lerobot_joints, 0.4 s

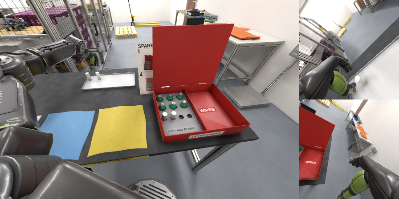R joints -12 132 42 78 119 -81 17, 454 -364 434, 0 0 -100, 100 0 0, 96, tips 15 -12 123, 21 106 124, 4 106 125, -13 107 122, -28 104 102. L joints 108 61 -118 56 81 -46 22, 602 608 111, 4 17 -99, -92 -39 -11, 39, tips 15 -20 124, 24 -74 125, 7 -74 125, -10 -41 66, -22 -39 60. Torso joints 364. Base. Head 20 46. Camera 98 28 484, 65 24 -72, 34 -94 0
{"right_j1.pos": -12.0, "right_j2.pos": 131.9, "right_j3.pos": 41.5, "right_j4.pos": 78.4, "right_j5.pos": 118.9, "right_j6.pos": -81.5, "right_j7.pos": 16.8, "right_grip.pos": 100, "right_thumb_x.pos": 14.9, "right_thumb_y.pos": -12.0, "right_thumb_z.pos": 123.1, "right_index_x.pos": 21.1, "right_index_y.pos": 105.6, "right_index_z.pos": 124.2, "right_middle_x.pos": 3.9, "right_middle_y.pos": 106.3, "right_middle_z.pos": 125.3, "right_ring_x.pos": -12.5, "right_ring_y.pos": 106.7, "right_ring_z.pos": 121.6, "right_little_x.pos": -28.1, "right_little_y.pos": 104.3, "right_little_z.pos": 102.2, "left_j1.pos": 107.7, "left_j2.pos": 61.0, "left_j3.pos": -117.5, "left_j4.pos": 55.5, "left_j5.pos": 81.1, "left_j6.pos": -46.2, "left_j7.pos": 22.5, "left_grip.pos": 41, "left_thumb_x.pos": 15.2, "left_thumb_y.pos": -19.6, "left_thumb_z.pos": 123.9, "left_index_x.pos": 23.7, "left_index_y.pos": -73.7, "left_index_z.pos": 125.1, "left_middle_x.pos": 6.6, "left_middle_y.pos": -74.3, "left_middle_z.pos": 125.3, "left_ring_x.pos": -9.7, "left_ring_y.pos": -40.6, "left_ring_z.pos": 65.7, "left_little_x.pos": -21.7, "left_little_y.pos": -38.9, "left_little_z.pos": 59.9, "t1.pos": 364.4, "forward.pos": 0.0, "left.pos": 0.0, "turn_left.pos": 0.0, "pan.pos": 20.0, "tilt.pos": 45.9}

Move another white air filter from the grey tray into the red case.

{"right_j1.pos": -12.0, "right_j2.pos": 131.9, "right_j3.pos": 41.5, "right_j4.pos": 78.4, "right_j5.pos": 118.9, "right_j6.pos": -81.5, "right_j7.pos": 16.8, "right_grip.pos": 100, "right_thumb_x.pos": 14.9, "right_thumb_y.pos": -12.0, "right_thumb_z.pos": 123.1, "right_index_x.pos": 21.1, "right_index_y.pos": 105.6, "right_index_z.pos": 124.2, "right_middle_x.pos": 3.9, "right_middle_y.pos": 106.3, "right_middle_z.pos": 125.3, "right_ring_x.pos": -12.6, "right_ring_y.pos": 106.7, "right_ring_z.pos": 121.6, "right_little_x.pos": -28.2, "right_little_y.pos": 104.3, "right_little_z.pos": 102.2, "left_j1.pos": 104.1, "left_j2.pos": 60.6, "left_j3.pos": -117.1, "left_j4.pos": 54.3, "left_j5.pos": 81.1, "left_j6.pos": -43.2, "left_j7.pos": 23.0, "left_grip.pos": 43, "left_thumb_x.pos": 15.2, "left_thumb_y.pos": -18.6, "left_thumb_z.pos": 123.9, "left_index_x.pos": 23.7, "left_index_y.pos": -75.7, "left_index_z.pos": 125.1, "left_middle_x.pos": 6.6, "left_middle_y.pos": -74.8, "left_middle_z.pos": 124.5, "left_ring_x.pos": -9.8, "left_ring_y.pos": -40.5, "left_ring_z.pos": 65.2, "left_little_x.pos": -21.5, "left_little_y.pos": -38.9, "left_little_z.pos": 60.0, "t1.pos": 364.4, "forward.pos": 0.2, "left.pos": 0.0, "turn_left.pos": 0.0, "pan.pos": 19.8, "tilt.pos": 45.9}
